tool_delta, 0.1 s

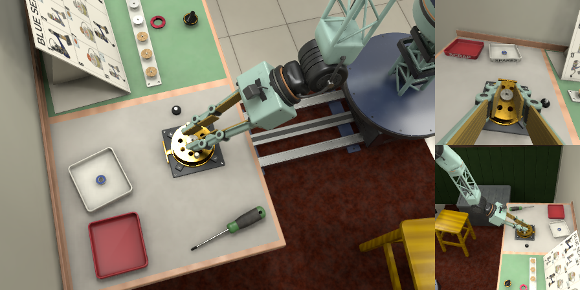R -25 983 442, -77 60 -21, -27 0 96, 29. Camera 1050, 3 92 39, 100 -3 0

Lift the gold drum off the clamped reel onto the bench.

R510500493500500500471
